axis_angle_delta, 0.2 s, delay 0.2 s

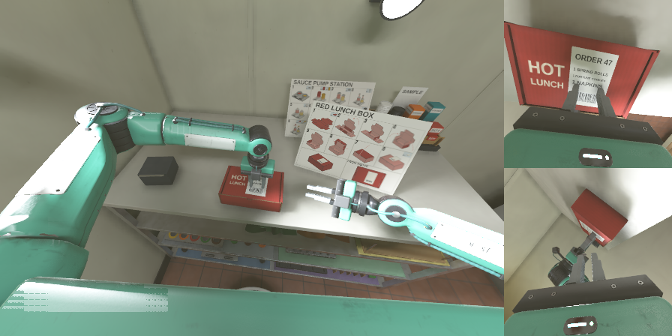R 456 -170 147, 44 85 -29, -65 8 -76, 14. L 525 4 83, 0 0 -100, -13 -99 0, 35. Base. Head 3 47. Camera 134 2 600, 67 4 -74, 5 -100 0

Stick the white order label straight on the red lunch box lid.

right position: 0.0 0.0 0.0
left position: -2.3 0.2 1.1
